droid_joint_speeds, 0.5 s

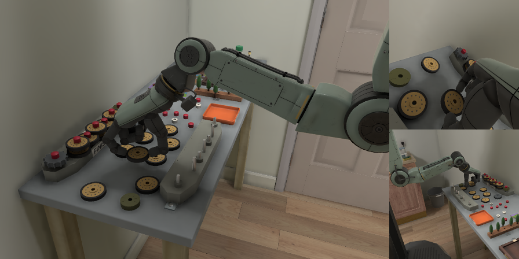R joints -10 -4 107 17 -70 -28, 514 150 775, 1 0 -100, 80 60 1, 29, tips 22 23 130, 22 89 131, 8 52 77, -14 50 69. Torso joints 654. Base. Camera 66 562 1198, 50 -70 -51, -80 -59 3

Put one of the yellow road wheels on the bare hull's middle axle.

[0.55, -0.23, 0.43, 0.41, -0.52, -0.71, 0.88, 0.002, 0.002, -0.001, 0.000, 0.000, 0.000, 0.000, 0.002, -0.002, 0.000, 0.001, -0.002, 0.000, 0.000, 0.000, 0.000]
